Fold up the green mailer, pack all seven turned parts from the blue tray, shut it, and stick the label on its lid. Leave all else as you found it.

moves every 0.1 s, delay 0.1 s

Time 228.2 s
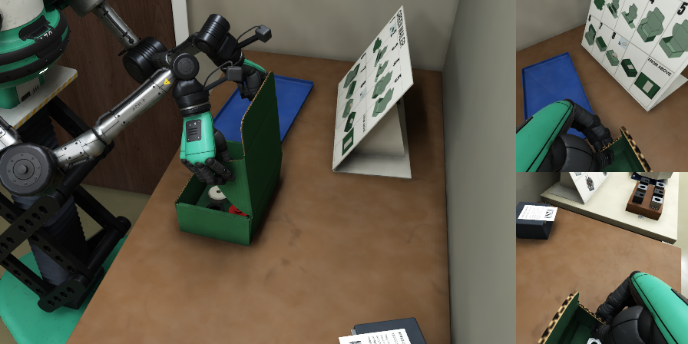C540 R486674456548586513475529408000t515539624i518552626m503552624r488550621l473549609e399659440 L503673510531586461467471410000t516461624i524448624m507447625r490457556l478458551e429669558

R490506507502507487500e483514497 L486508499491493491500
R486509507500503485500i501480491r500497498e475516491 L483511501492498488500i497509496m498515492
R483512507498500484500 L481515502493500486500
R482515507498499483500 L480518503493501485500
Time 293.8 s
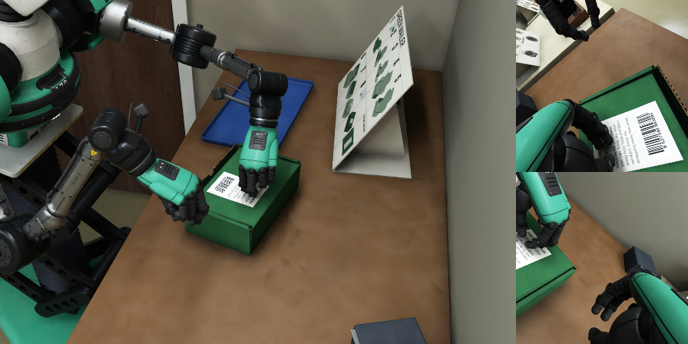C540 R466680431500600500599500486015t515531624i524562625m506562625r490540566l478539559e386694430 L495696474503599510523490597010t515466624i523443625m506440625r490460566l478461559e460659563

R499499501 L474495515i500498500
L473499515i500498500m500501500
L482506510
R500501500 L492510504
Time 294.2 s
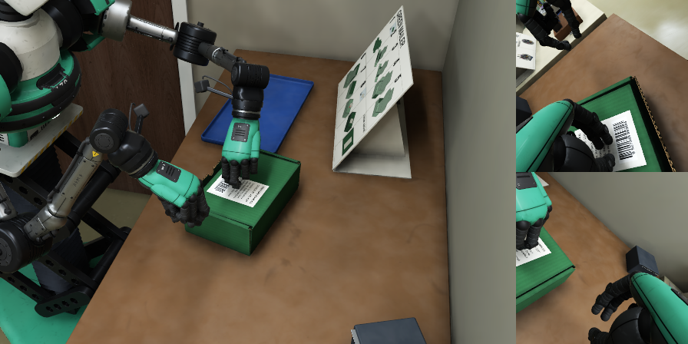C540 R466680431500600500599500486015t515531624i524562625m506562625r490540566l478539559e386694430 L486695479503599510522490597011t515466624i523441625m506440626r490460566l478461559e460663572

L498509501
L499507501
hold
L500505502i501498501
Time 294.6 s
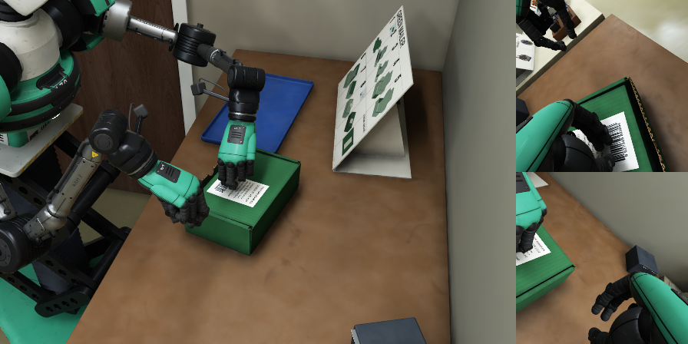C540 R466680431500600500599500486015t515531624i524562625m506562625r490540566l478539559e386694430 L485697479503600509522490597009t515466624i523442624m506442624r490460566l478461559e459664572

L500499502
L496495504i501497501
L486494509i501497501m501498501
L480496511i500500501m500499500
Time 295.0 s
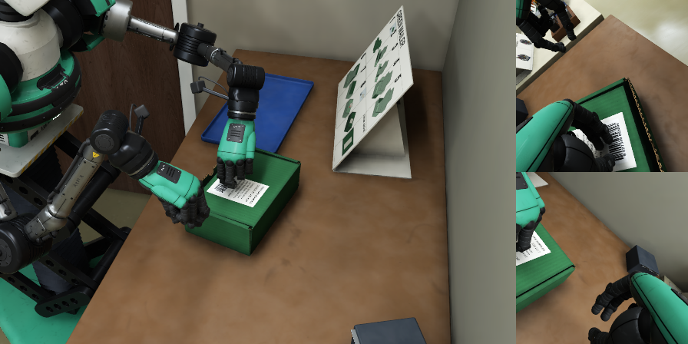C540 R466680431500600500599500486015t515531624i524562625m506562625r490540566l478539559e386694430 L483695481503599510522489597011t515466624i524440625m506440626r490460566l478461559e459664574

L483503509i500501500m500501500
L490508505m500501500
L497509502
L499507500
